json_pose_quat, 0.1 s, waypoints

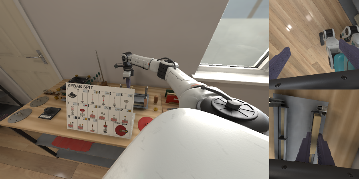R 542 -525 105, 0 0 -100, 48 -87 0, 15. L 248 279 365, 0 0 -100, 0 -100 0, 128. Base. Head -52 38. Camera 123 -68 561, 49 -62 -61, -79 -61 0
{"right": {"position": [0.542, -0.525, 0.105], "rotation": [0.001, 0.968, 0.250, 0.000], "gripper": 0.015}, "left": {"position": [0.248, 0.279, 0.365], "rotation": [0.000, 1.000, 0.000, 0.000], "gripper": 0.128}, "base": [0.000, 0.000, 0.000], "head": [-0.909, 0.658]}

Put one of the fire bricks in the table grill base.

{"right": {"position": [0.542, -0.524, 0.104], "rotation": [0.001, 0.970, 0.245, 0.002], "gripper": 0.000}, "left": {"position": [0.248, 0.279, 0.364]}}
